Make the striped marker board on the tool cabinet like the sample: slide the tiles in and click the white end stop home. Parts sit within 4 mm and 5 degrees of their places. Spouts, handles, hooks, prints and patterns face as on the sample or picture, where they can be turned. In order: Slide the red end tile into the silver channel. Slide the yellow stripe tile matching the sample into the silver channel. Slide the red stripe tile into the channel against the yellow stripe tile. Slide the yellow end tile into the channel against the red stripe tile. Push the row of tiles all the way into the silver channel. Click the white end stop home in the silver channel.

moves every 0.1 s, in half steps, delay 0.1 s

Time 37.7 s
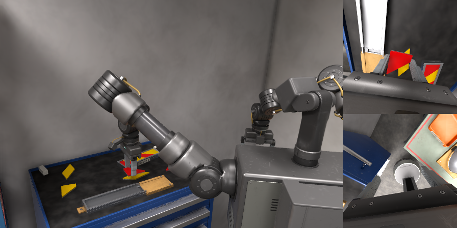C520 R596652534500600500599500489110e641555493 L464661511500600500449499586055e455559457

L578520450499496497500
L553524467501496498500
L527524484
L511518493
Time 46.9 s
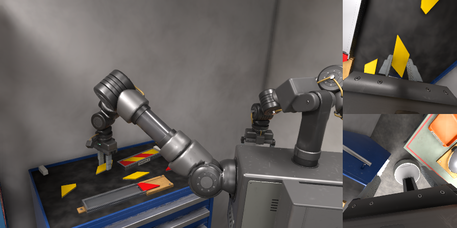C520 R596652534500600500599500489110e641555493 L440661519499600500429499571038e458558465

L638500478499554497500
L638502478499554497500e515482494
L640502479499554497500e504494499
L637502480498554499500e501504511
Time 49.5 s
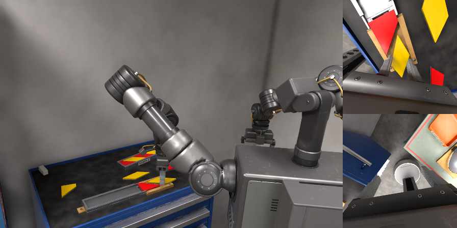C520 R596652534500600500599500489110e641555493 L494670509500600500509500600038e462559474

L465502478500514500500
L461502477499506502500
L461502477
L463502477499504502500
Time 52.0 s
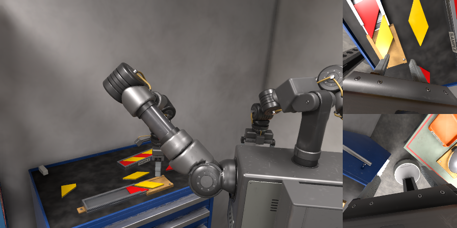C520 R596652534500600500599500489110e641555493 L492662518500600500497500600054e463556471

L576512620501450498500e541556613
L567518604501456498500e544550597
L551518580503466499500e541536573
L532514551502478501500
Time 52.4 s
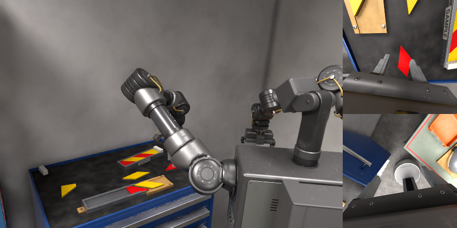C520 R596652534500600500599500489110e641555493 L506664540500600499465501594054e473564493

L513508523502488501500
L504504508
hold
L498500499
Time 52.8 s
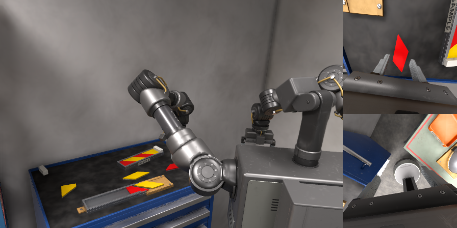C520 R596652534500600500599500489110e641555493 L509666545500600500458500591054e477567500

hold
hold
hold
hold
L500506500
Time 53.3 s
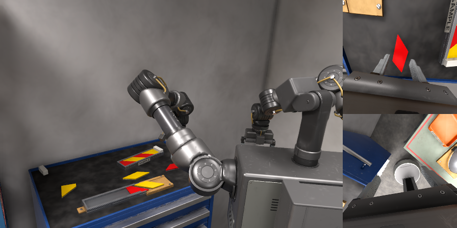C520 R596652534500600500599500489110e641555493 L509666545500600500458500591054e477567500

L500516500
L500524500
L500526500
L500522500
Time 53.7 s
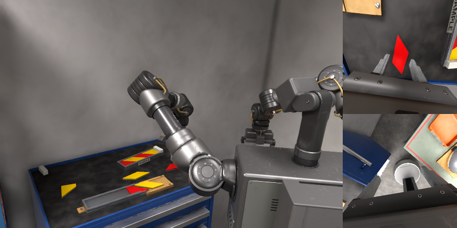C520 R596652534500600500599500489110e641555493 L509669545500600500458500591054e477568501

L501516498
L500508500
hold
hold
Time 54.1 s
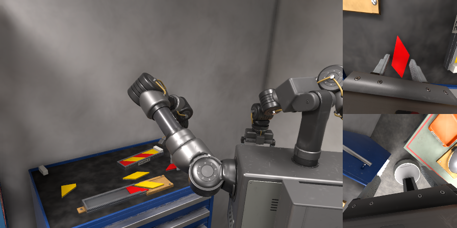C520 R596652534500600500599500489110e641555493 L509672545500600500458500591054e477570502

hold
L502500501500500500481
hold
hold
hold
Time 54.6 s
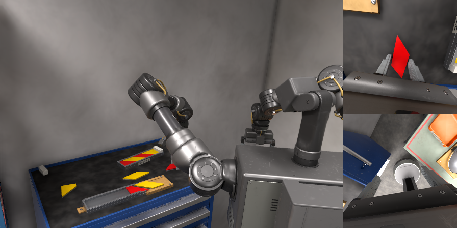C520 R596652534500600500599500489110e641555493 L509672545500600500458500591040e477570502

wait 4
L501490498
L501478498
L499464497
L498454493500504500500
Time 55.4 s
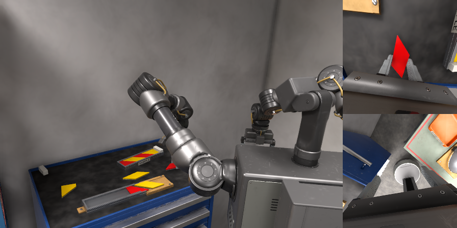C520 R596652534500600500599500489110e641555493 L509671545500600500458500591038e477569501

L492454474500510500500e473490468
L485462451500516500500e455498458
L473478422500526500500e439502442
L466490400500536500500e435500430
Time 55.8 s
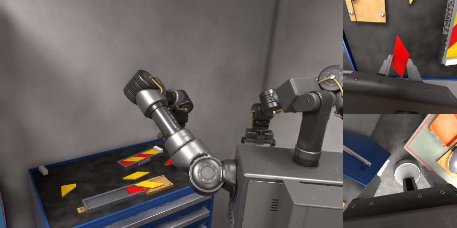C520 R596652534500600500599500489110e641555493 L507662540500600500463500593038e473566495

L463502389498540499500e432508425
L467510390497538501500e439510429
L474520413497530501500e454514447
L483524444499520502500
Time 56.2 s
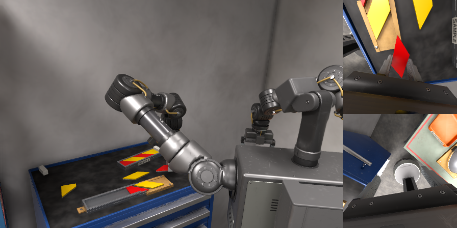C520 R596652533500600500599500489110e641555493 L500662518500600500490500600038e457568479

L490522472498510499500
L497518489
hold
hold
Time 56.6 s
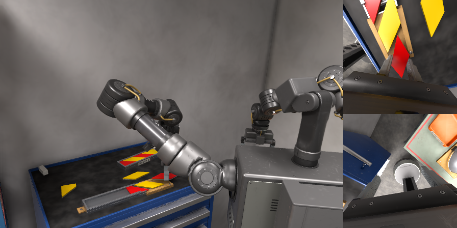C520 R596652534500600500599500489110e641555493 L498667512500600500497500600038e455571477

hold
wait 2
L500502500
L500506500
L500510500
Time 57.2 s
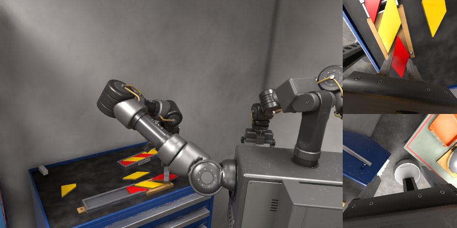C520 R596652534500600500599500489110e641555493 L498667512500600500497500600038e455571477

L500512500
L499510497500504500500
L497508497500510500500
L492506493502520501500
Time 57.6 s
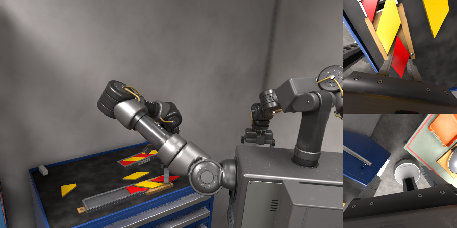C520 R596652534500600500599500489110e641555493 L498669512500600500498500600038e455572478

L486504491502530501500
L478500484500528500500
L469500479499520502500
L463500477500510500500
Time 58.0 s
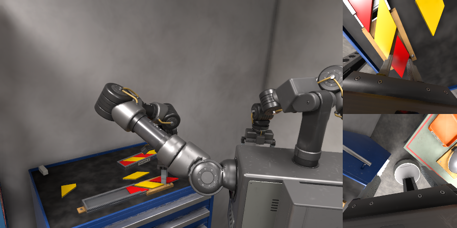C520 R596652534500600500599500489110e641555493 L496670511500600500514500599038e453574476

L462500475
L462500475e472520457
L464500475e480508458
L466500476499500502500e487498462
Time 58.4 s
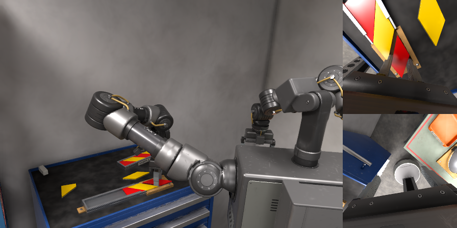C520 R596652534500600500599500489110e641555493 L489670506501600500519500598038e446578467

L469500479499502502500e490494465
L474498483499504502500e494492473
L483498488e498490480
L488500492e503490492
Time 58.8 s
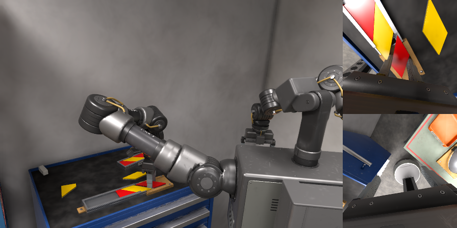C520 R596652534500600500599500489110e641555493 L483670502501600500520500598038e444578460

L495500496
hold
hold
L500498500500500500510
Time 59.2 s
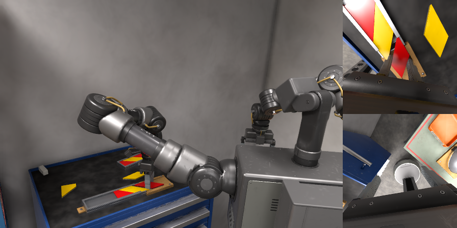C520 R596652534500600500599500489110e641555493 L481670501500600500521500598038e444577459

L500498500500500500506
hold
L503500492
L502498494
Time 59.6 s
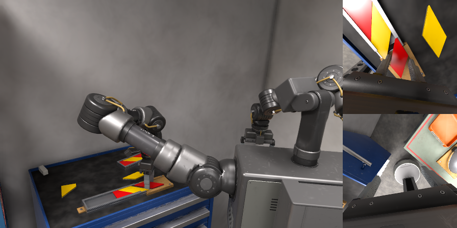C520 R596652534500600500599500489110e641555493 L481670502500600500521500598044e444577459

L501492496
L501484496
L499474497498496499500
L491468497500492500527e510474482
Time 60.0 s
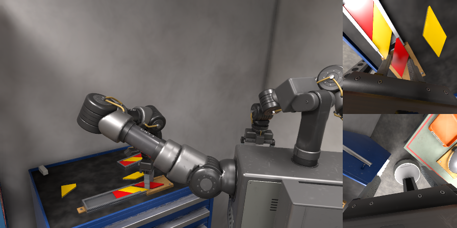C520 R596652534500600500599500489110e641555493 L481668501500600500521500598044e444576458

L469468498500474500500e505474466
L442472496500454500500e504472451
L411482494500432500500e494492441
L389492493500416500500e496490442
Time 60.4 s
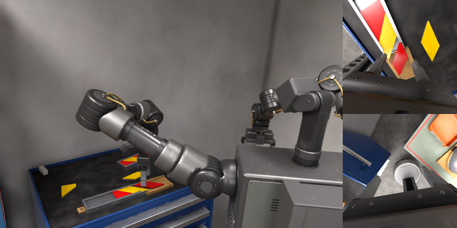C520 R596652534500600500599500489110e641555493 L476663501500600500505500600071e445572452

L377498491500406500500e499490451
L373498489500404500500e500492462
L375498490499404502500
L374500492499402502500
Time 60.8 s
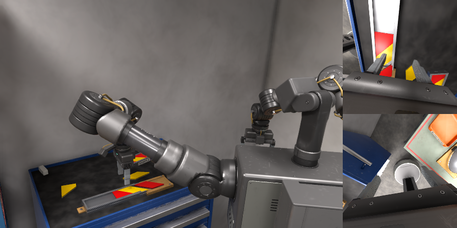C520 R596652534500600500599500489110e641555493 L450662499501600500441501581071e444571441

L374500492499402502500
L374500492501404503500
L375504490499404502500e496510518
L379508491499406502500e498512533
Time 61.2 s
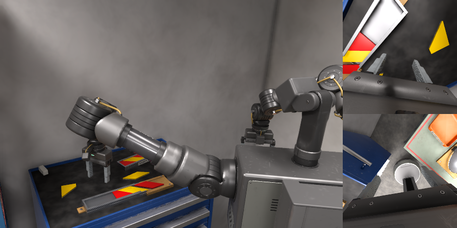C520 R596652534500600500599500489110e641555493 L429662498501600500406501535071e443574440

L386514494499412502500e494522538
L406518496501426503500
L434518497501450503500
L463514496499472502500
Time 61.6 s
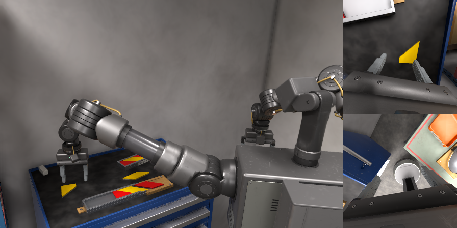C520 R596652534500600500599500489110e641555493 L405664496501600500404501472071e441579448

L485508499
hold
hold
hold
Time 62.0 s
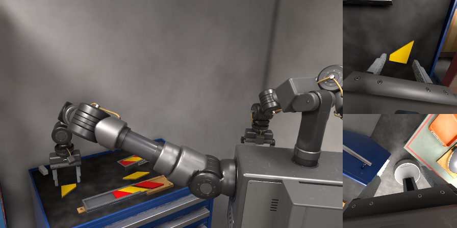C520 R596652534500600500599500489110e641555493 L402666496500600500406500465071e440581449

hold
L502506501
L504514501
L504522501500498500500
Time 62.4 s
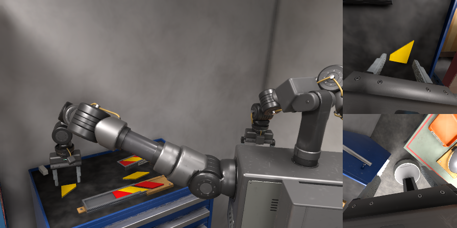C520 R596652534500600500599500489110e641555493 L402667496500600500406500465071e440581449

L502526501
L500524500
L500516500
L500508500
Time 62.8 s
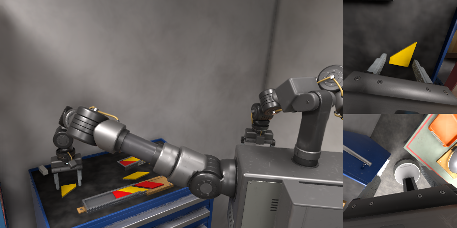C520 R596652534500600500599500489110e641555493 L402671496500600500407500464071e439584449

hold
L500500500
L500500500500500500481
hold
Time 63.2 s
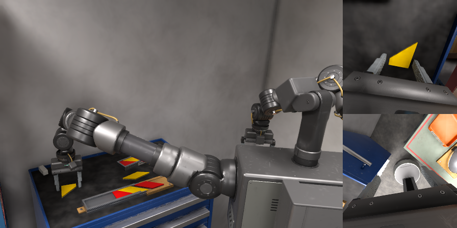C520 R596652534500600500599500489110e641555493 L402672496500600500407500464071e439585449

hold
hold
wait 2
L500490500
L502478501
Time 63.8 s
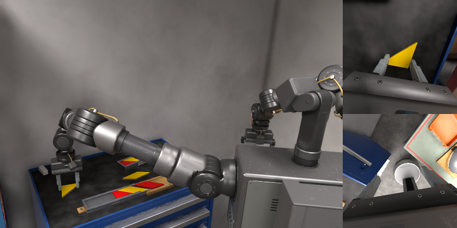C520 R596652534500600500599500489110e641555493 L402672496500600500407500464055e439584449

L504462499500502500500
L511454499500504500500
L530452504500512500500
L556462508500524500500
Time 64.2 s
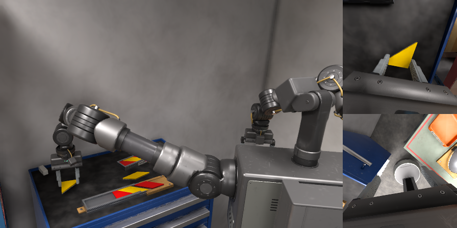C520 R596652534500600500599500489110e641555493 L403665496500600500406500466055e441579448

L592478514500538500500
L620490519500548500500
L636496522500554500500e510476482
L642498522500558500500
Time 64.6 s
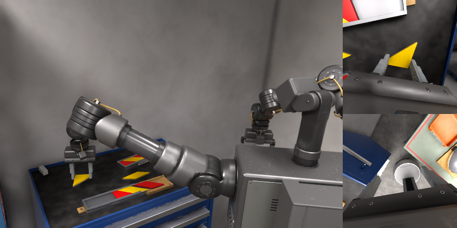C520 R596652534500600500599500489110e641555493 L418661499500600500401500487055e442575443

L644500523499560497500
L644500523499560497500
L644502525499560497500
L644502525501558498500
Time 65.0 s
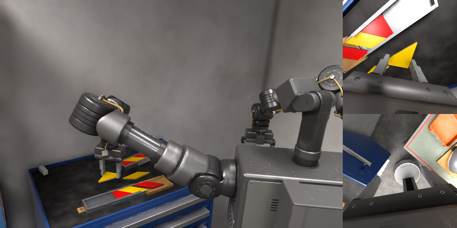C520 R596652534500600500599500489110e641555493 L446661503499600500404499527055e444572445

L646502523501558498500
L646502523501558498500e540462576
L642506522499558497500
L632512521499554497500
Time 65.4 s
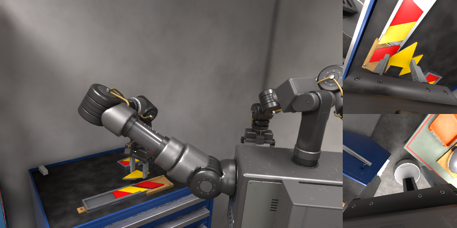C520 R596652534500600500599500489110e641555493 L477661508499600500425499566055e452564461

L604520518499542497500
L572526511499528497500
L538524506501516496500
L514518503
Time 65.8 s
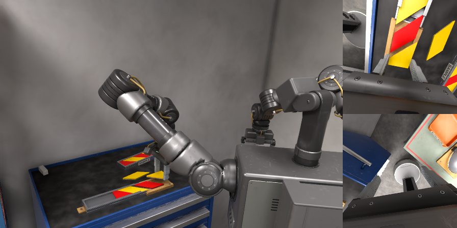C520 R596652534500600500599500489110e641555493 L495665511499600499444500583055e460561474

L502510501501500498500
hold
hold
hold
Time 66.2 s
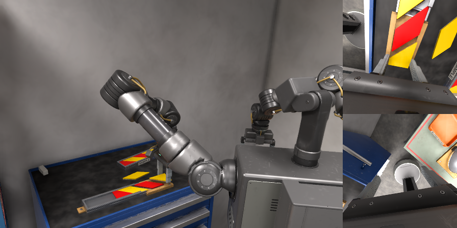C520 R596652534500600500599500489110e641555493 L496667511500600500445500583055e460562475

hold
hold
L500502500
L502504501
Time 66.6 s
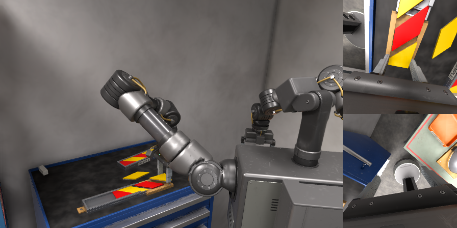C520 R596652534500600500599500489110e641555493 L496667511500600500445500583055e460562475

L502508501
L502510501
L501510498
L497508497
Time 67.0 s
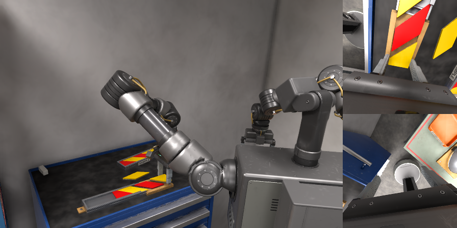C520 R596652534500600500599500489110e641555493 L496668511500600500445500583055e460563476

L488504492
L481502487
L475502481
L472502478
